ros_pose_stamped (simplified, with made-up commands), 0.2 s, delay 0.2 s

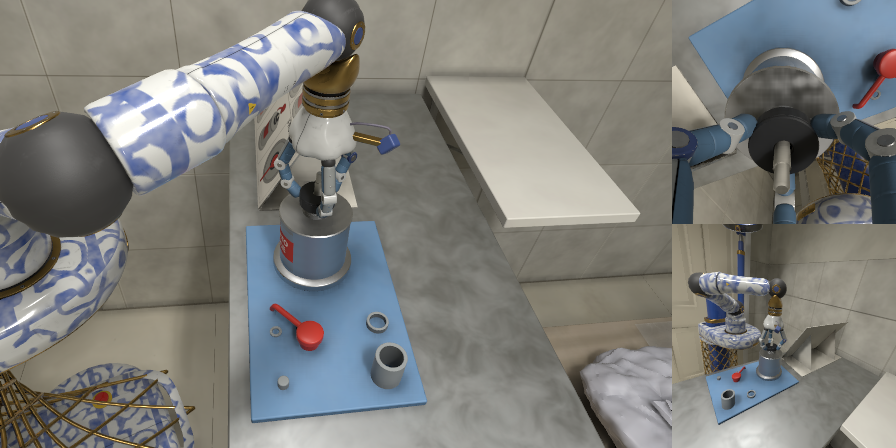R 492 -155 166, 0 1 -100, -97 -25 0, 48, tips 0 -33 146, 28 16 146, -27 16 146. Base. Camera 202 -632 644, 41 59 -69, 86 -49 9
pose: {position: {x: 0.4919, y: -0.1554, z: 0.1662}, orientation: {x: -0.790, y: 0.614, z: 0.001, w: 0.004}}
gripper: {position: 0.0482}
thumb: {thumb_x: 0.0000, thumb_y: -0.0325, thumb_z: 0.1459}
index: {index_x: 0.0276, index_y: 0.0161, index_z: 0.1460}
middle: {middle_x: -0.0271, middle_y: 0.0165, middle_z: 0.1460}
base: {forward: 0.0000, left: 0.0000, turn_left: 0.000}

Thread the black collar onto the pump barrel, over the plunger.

pose: {position: {x: 0.4927, y: -0.1551, z: 0.1578}, orientation: {x: -0.790, y: 0.613, z: 0.001, w: 0.004}}
gripper: {position: 0.0332}
thumb: {thumb_x: 0.0000, thumb_y: -0.0238, thumb_z: 0.1433}
index: {index_x: 0.0145, index_y: 0.0096, index_z: 0.1418}
middle: {middle_x: -0.0135, middle_y: 0.0100, middle_z: 0.1411}
